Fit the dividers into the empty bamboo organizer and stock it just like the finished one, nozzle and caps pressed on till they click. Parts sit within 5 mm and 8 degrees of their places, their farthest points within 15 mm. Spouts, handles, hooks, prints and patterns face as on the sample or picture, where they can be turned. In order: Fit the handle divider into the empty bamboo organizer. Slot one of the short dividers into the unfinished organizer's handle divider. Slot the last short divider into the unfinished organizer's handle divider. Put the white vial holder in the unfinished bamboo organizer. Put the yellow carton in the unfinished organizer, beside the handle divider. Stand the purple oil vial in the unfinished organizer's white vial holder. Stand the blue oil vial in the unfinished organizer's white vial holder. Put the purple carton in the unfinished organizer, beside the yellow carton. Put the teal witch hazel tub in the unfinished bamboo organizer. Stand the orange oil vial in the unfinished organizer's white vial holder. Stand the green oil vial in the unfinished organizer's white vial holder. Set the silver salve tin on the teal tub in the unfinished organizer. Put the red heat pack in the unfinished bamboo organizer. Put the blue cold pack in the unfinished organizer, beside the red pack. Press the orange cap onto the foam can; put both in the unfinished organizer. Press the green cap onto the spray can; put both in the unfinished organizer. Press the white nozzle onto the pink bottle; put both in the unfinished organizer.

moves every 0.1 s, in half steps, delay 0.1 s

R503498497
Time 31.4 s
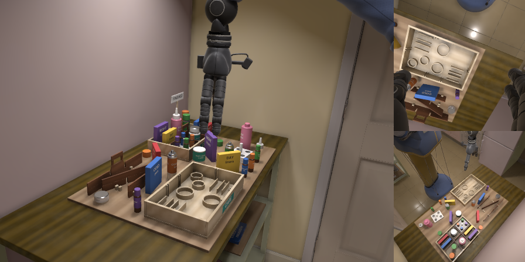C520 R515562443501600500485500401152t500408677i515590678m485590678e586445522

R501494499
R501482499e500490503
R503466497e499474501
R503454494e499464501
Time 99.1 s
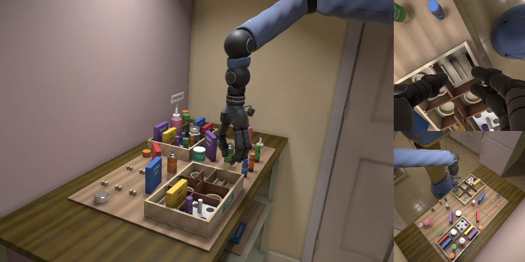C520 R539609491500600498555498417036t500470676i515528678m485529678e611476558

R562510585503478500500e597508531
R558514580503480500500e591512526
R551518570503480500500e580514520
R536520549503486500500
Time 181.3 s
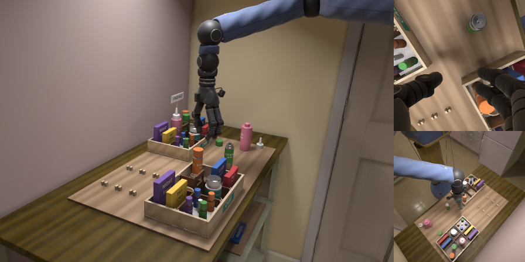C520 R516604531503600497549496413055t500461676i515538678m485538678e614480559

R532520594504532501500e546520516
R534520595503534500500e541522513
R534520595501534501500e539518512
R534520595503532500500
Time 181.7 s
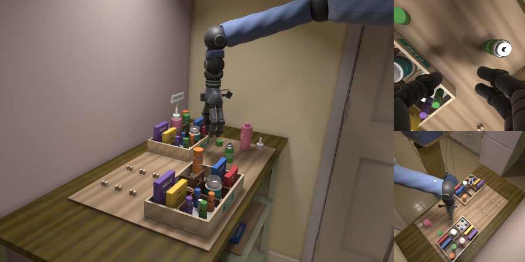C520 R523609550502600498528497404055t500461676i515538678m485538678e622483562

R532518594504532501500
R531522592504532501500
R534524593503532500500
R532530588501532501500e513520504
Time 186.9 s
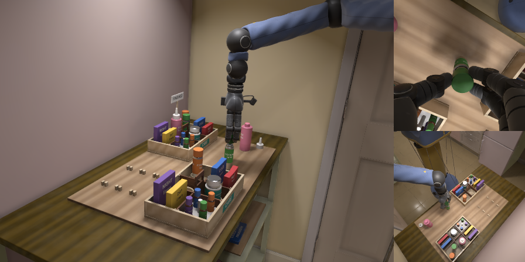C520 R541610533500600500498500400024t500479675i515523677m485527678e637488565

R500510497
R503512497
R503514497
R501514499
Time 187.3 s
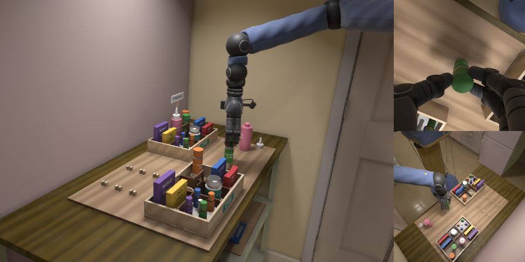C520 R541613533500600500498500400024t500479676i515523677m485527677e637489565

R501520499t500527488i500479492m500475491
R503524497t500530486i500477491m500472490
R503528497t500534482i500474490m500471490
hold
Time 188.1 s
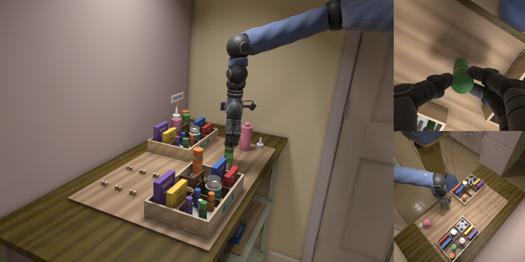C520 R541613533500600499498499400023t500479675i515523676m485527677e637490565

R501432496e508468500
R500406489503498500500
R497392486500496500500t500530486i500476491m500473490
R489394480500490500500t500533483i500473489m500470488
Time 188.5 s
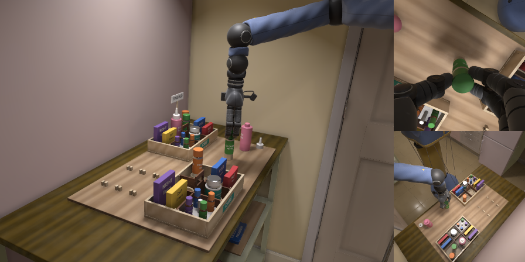C520 R540601533500600500498500400023t500480675i515523677m485527678e639484565

R481402471500484497500e478454491
R470428457500476497500e458440485
R460452444500468500500e445428478
R456472437500464500500e435428473
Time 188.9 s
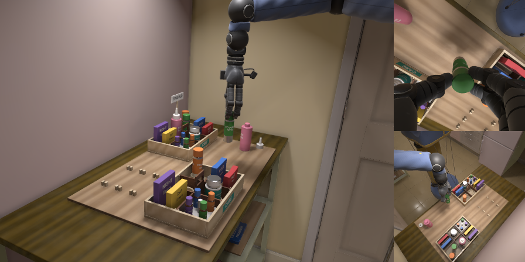C520 R535580526500600500513500401023t500480675i515523677m485527678e632468562

R459484437500464500500e431436469
R461490437500464500500e437456472
R463490439500464500500e441478476
R460490438499466501500e442490478
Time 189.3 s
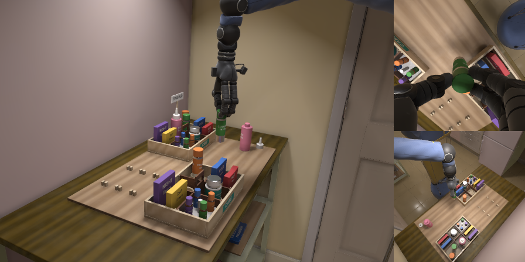C520 R526578512500600500540500408023t500480675i515523677m485527678e617457556

R460490438499466501500e445492478
R459492437499464501500e442492475
R459494437500464500500
R460510438500466500500
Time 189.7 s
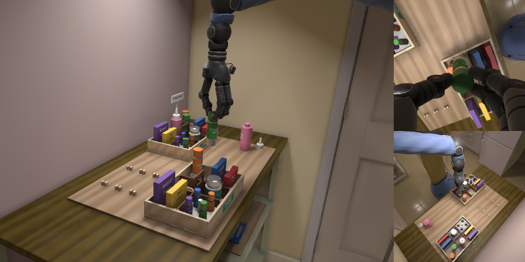C520 R518577501500600500561500421023t500480675i515523677m485527678e607455552

R464532443499468501500e441532479
R472562457499476501500e451552489
R482586473499484501500e458562494
R493592484499492501500e469560497
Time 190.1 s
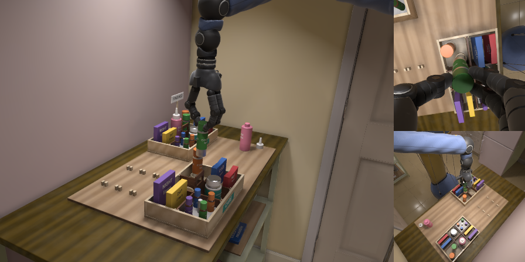C520 R509587489501600499578499438023t500480675i515523677m485527678e591462546

R500582492500496503500
R501560496
R501538496
R501516496
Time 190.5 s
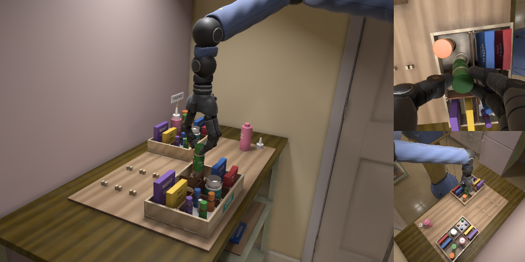C520 R508602487500600499580499440023t500480675i515523677m485527678e588470546

hold
hold
hold
hold
R501500499497500497500
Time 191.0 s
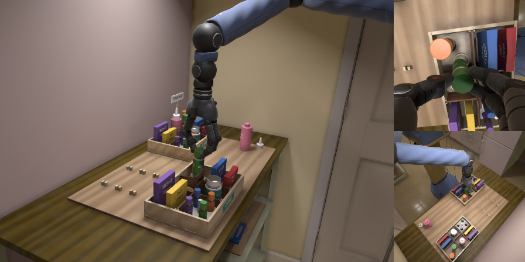C520 R509605487499600499580500440023t500480675i515523677m485527678e588472546

R503502500496500496500
R503504500496500496500
R503506500494500497500
R503512500
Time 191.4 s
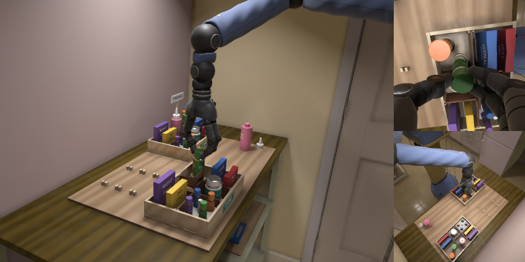C520 R509606488502600496580496440023t500480675i515523677m485527678e588473547

R503516497
R501518496
R501516496
R501508496
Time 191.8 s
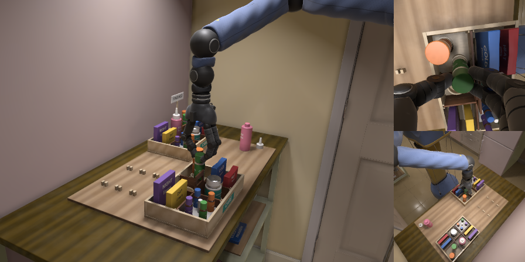C520 R509610488503600495580495440023t500480675i515523677m485527678e588476547

R500500497
hold
hold
Rt500517493i500486495m500484495
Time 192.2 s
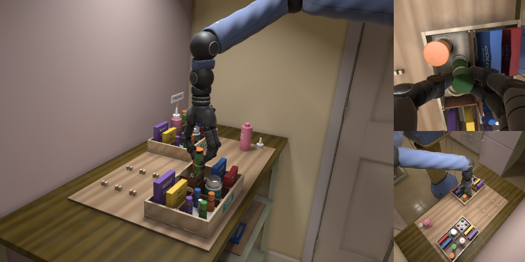C520 R509611488503600494580495440023t500480675i515523677m485527678e588477547

Rt500499500i500499500m500499500
Rt500499500i500501500m500501500
Rt500498500i500503500m500503500
Rt500498500i500504500m500504500
R501494499t500490500i500508500m500507500
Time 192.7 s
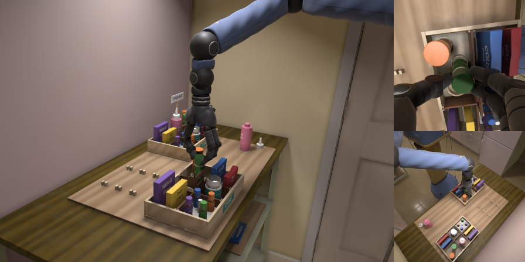C520 R509611488503600494580495440029t500477675i515526677m485530678e588477547

R501478496t500482501i500516501m500514500e501486499
R504462499t500485501i500513501m500509500
R518450519i500508501m500504500
R535446544i500502500
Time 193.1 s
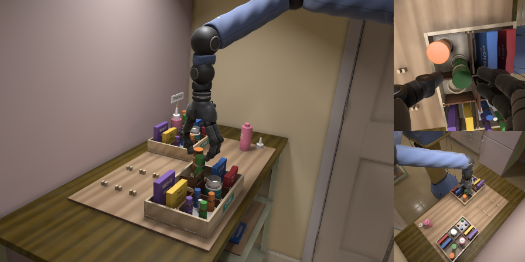C520 R510606488502600495580495440057t500461676i515539678m485541678e588474547

R553462566
R564482580501500499500t500499500e584490538
R565492585503500500500e583496534
R564496583e589502534
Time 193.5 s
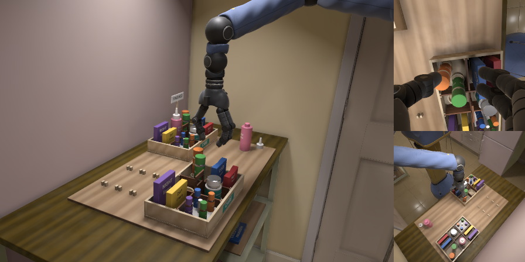C520 R521600504502600495580495440058t500459676i515540678m485540678e605469554

R566496583e591506531
R566496583e590504527
R566496583503500500500
R566496583
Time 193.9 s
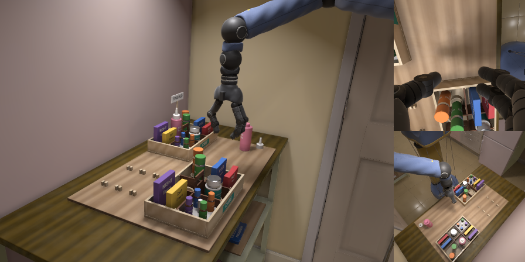C520 R536599524501600495580496441059t500459676i515540678m485540678e625469561

R568496585
R565496585503500500500e580508511
R565496585
R565496585504500499500
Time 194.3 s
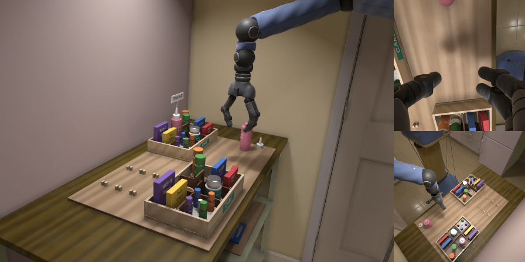C520 R550599543501600497580497441059t500459676i515540678m485540678e646471565

R566498583
R566496583e578516503
R566496583503500500500e575514500
R565496585e568518498
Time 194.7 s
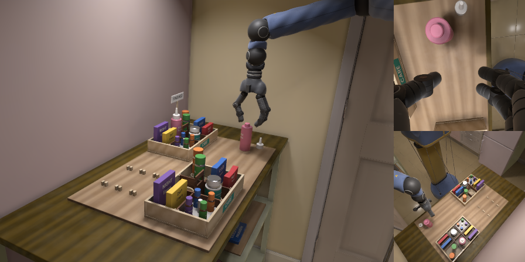C520 R565599563501600498580498441059t500459676i515540678m485540678e664475566

R564504583503500500500e561520497
R562514582e550522497
R557540570e534524498
R546564556503500500500e516522499
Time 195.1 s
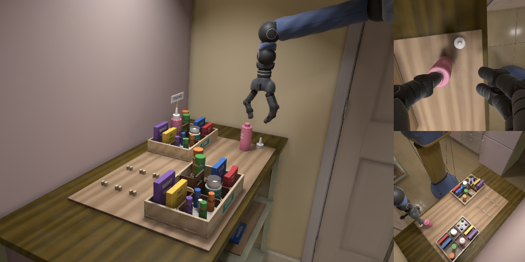C520 R578602581500600498580499441059t500459676i515540678m485540678e678479565

R530580537
R517580520
R508564506
R504542499e494526503
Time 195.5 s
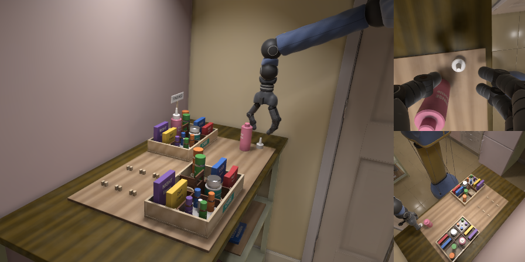C520 R585621589501600499580499441059t500459676i515540678m485540678e678485566

R501516496e499524501
R501502496503502500500e496512501
Re493502501
hold
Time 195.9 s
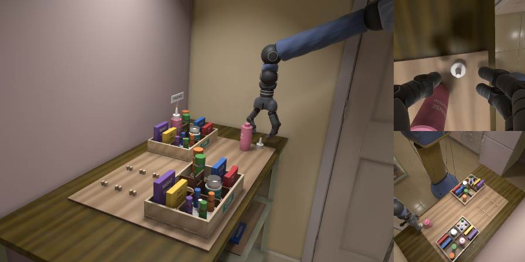C520 R585624589501600500580499440059t500459676i515540678m485540678e679488566

R500500497t500504500i500496500m500496500
R497510500i500495500m500495500
R496524501t500505500m500495500e487524504
R497540500t500505500i500495500m500495500
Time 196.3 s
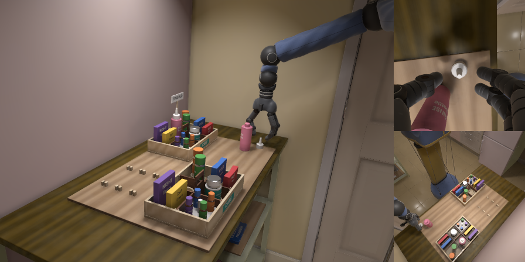C520 R584627590501600500580499440051t500462676i515536678m485536678e677489566

R501550499t500505500i500495500m500495500
R500540497t500505500i500495500m500495500
R500524497t500505500i500495500m500495500
R501510496t500504500i500495500m500495500
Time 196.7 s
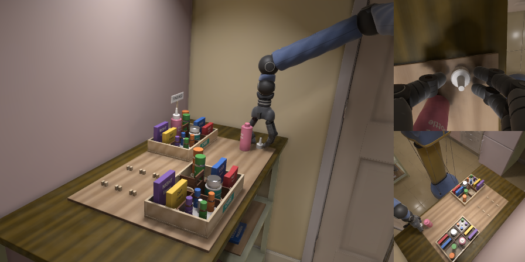C520 R584636590501600500580499440041t500468676i515531678m485531678e674492566

Rt500504500i500495500m500495500e506516500
R503496497t500504500i500495500m500495500
Rt500504500i500495500m500495500
Rt500504500i500495500m500495500
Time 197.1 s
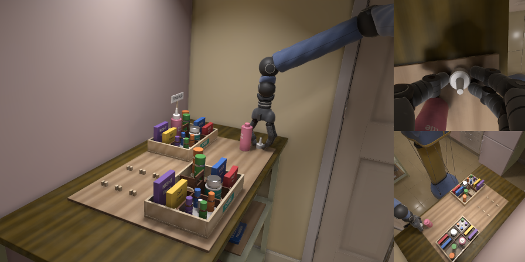C520 R584637590501600500580499440029t500473676i515525678m485525678e674494566

Rt500504500i500495500m500495500
Rt500499500i500495500m500500499
Rt500507498i500495498m500494498
R500494497t500521491i500485494m500484494
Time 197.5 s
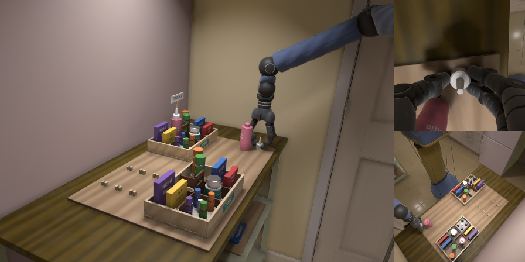C520 R584637590501600500580499440027t500473677i515522678m485523678e674494566

R500478497t500533484i500477490m500475490
R500458497t500527488i500481492m500480492
R499432496t500525489
R497410494t500525489i500480492m500479492
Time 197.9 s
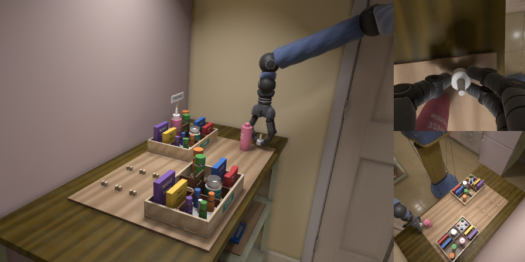C520 R583628590500600500580500440022t500477675i515521677m485522677e678492566

R489396491t500527488i500479491m500477491
R479394490t500531486i500476490m500474490
R464402482t500534483i500473488m500472488
R449414476
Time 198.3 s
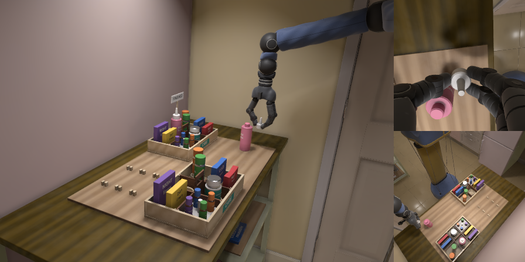C520 R579607588500600500580500440021t500477675i515520677m485521677e680488565

R434440469
R430470468e428476506
R451502478e443488505
R478516488
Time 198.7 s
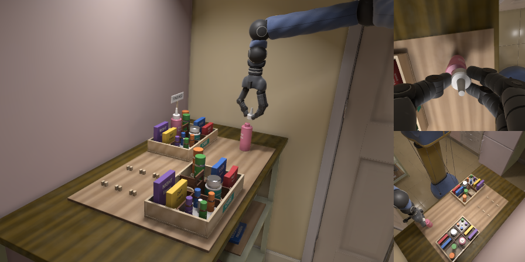C520 R566599583500600500580500440021t500477675i515520677m485521677e671484566

R499516496500500500500
R503504497
R501496496
hold
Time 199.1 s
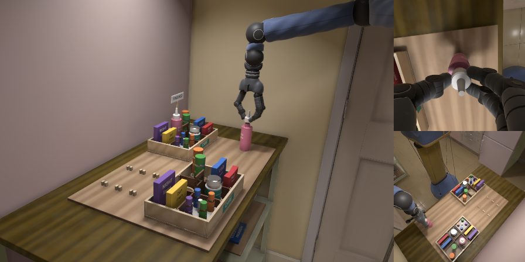C520 R565602582501600500580499440021t500477675i515520677m485521677e667484567

hold
hold
R500504500497500500500
R500512500493500501500
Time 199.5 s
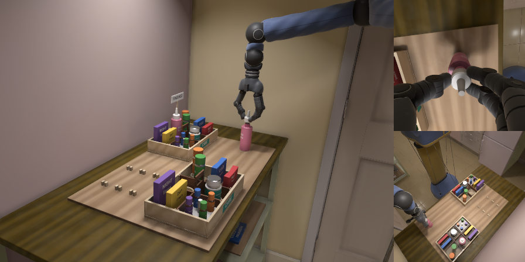C520 R565602582501600500580499440021t500477675i515520677m485521677e667484567

R499516499
R500514497
R500512497
R501512496
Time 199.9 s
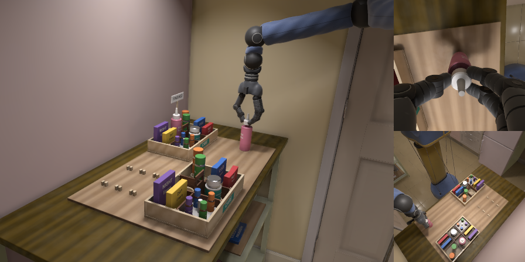C520 R564606582500600497580498440021t500478675i515520677m485522677e666486567

R501516496
R501522499
R501522499
R503528497
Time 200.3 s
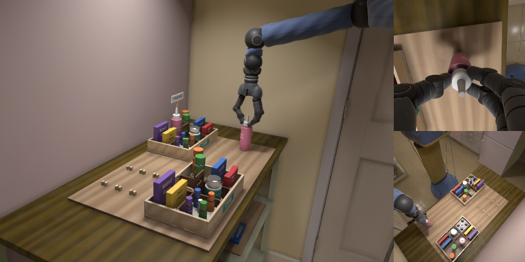C520 R564608582500600497580498440021t500478675i515520677m485522677e665486567

R503532497
R503528497
hold
hold
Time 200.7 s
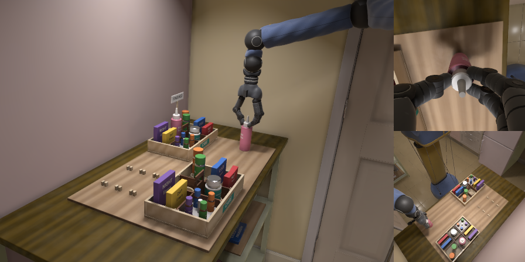C520 R564609582500600497580498440021t500478674i515521676m485522677e664487567

R503512497
R503492494
R502460493
R497428486501502501500e509476497
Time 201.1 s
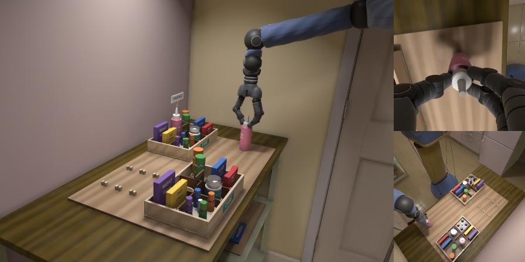C520 R564607583501600496580497440021t500478674i515521677m485522677e666487567

R485408464501506501500
R474406444500510500500
R460426427499512499500e465458498
R448450417499514499500e451456498
